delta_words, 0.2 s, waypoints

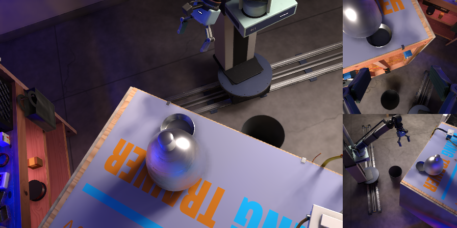R -68 826 667, -49 78 -38, -67 -5 74, 96. Base. Camera 2446, -15 89 44, 99 16 0

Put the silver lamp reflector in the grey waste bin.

R down 1 near 1 tipaway 0 B491447532
